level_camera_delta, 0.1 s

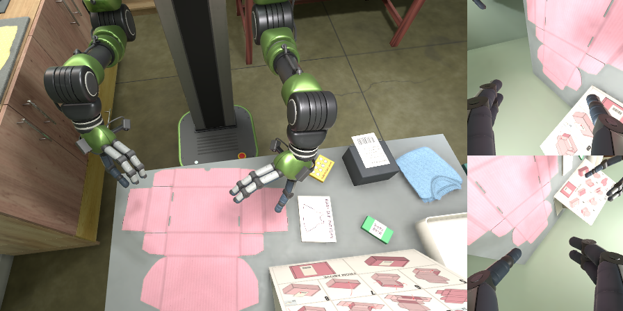R -275 570 237, 52 57 -63, 66 -74 -12, 74, tips 0 -46 146, 12 45 147, -12 45 147. L 33 588 183, -63 57 -52, 67 74 0, 126, tips 0 75 145, 12 -74 147, -12 -74 147. Base. Camera 819, -4 89 46, 100 5 0

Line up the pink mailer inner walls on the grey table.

R500527500500500500501t500500500i500500500m500500500 L500527500500500500500 B500500500
